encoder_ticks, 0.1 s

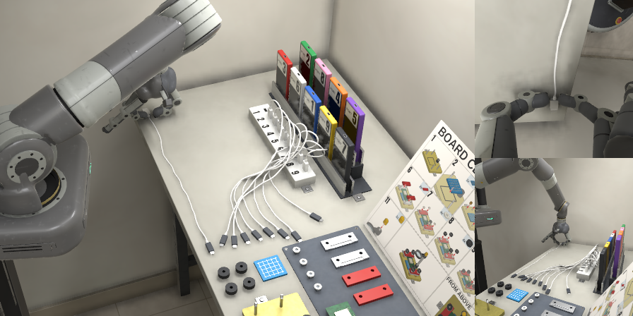R joints -25 66 52 99 135 -49 97, 271 533 9, -16 13 -98, -94 -31 11, 14, tips 0 -20 158, 30 125 157, 0 18 160, -30 125 157. Torso joints 843. Base. Camera 361 -1024 1251, 7 74 -67, 100 -9 1
1764,2802,2641,3179,3582,1493,3148,14,0,-20,158,30,125,157,0,18,160,-30,125,157,843,0,0,2048

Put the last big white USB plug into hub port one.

1761,2806,2635,3178,3575,1501,3149,14,0,-20,158,30,125,157,0,17,160,-30,125,157,843,0,0,2048
